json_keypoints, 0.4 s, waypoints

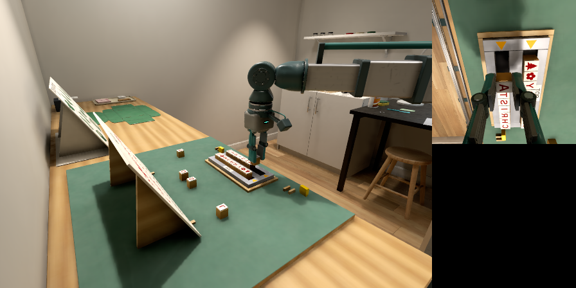R 463 -489 82, 0 0 -100, 100 0 0, 21. Base. Camera 899 -44 370, -51 -77 -38, -83 55 -1
{"arm": {"points": [462.8, -488.2, 201.9, 442.5, -488.6, 81.9, 483.4, -488.6, 82.0]}, "base": [0.0, 0.0, 0.000]}

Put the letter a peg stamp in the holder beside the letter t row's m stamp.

{"arm": {"points": [460.6, -486.1, 184.9, 444.2, -486.3, 65.0, 476.3, -486.5, 64.9]}, "base": [0.0, 0.5, 0.000]}
